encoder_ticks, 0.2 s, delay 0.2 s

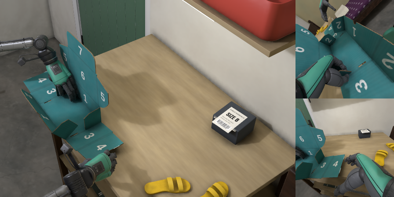R joints -3 54 2 96 98 -44 3, 486 -324 881, 8 70 -71, 100 -7 5, 92, tips 15 -7 125, 21 100 125, 4 100 125, -12 101 122, -28 100 104. L joints 52 23 -45 67 69 -73 -67, 567 109 823, 12 13 -98, -5 99 12, 23, tips 16 -41 123, 20 -53 122, 0 -105 126, -13 -107 122, -29 -105 102. Torso joints 285. Base. Camera 142 -1145 1978, 41 60 -68, 83 -56 0
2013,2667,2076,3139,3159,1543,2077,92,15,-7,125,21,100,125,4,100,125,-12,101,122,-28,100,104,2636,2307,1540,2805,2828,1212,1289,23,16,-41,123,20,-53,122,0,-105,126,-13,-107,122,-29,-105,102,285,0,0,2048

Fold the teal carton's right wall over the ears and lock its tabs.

2048,2638,2046,3092,3166,1527,2026,96,15,-12,124,21,104,125,4,105,125,-12,105,122,-28,104,103,2646,2291,1521,2770,2807,1208,1292,8,16,-56,116,20,-41,116,0,-103,127,-12,-107,122,-28,-105,102,284,0,0,2048
